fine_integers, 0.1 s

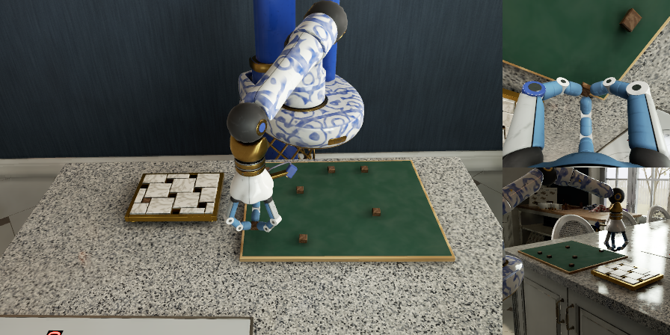R 536 -332 46, 1 0 -100, 90 -44 1, 15, tips 0 -16 132, 14 8 132, -14 7 133. Base. Camera 1227 -547 694, -79 25 -56, 33 94 -5
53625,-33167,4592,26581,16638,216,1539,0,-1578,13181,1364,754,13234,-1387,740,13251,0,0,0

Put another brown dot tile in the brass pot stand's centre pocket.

49757,-35911,5567,26509,16755,215,39,0,-1174,12903,671,455,12751,-681,349,12756,19,-19,0
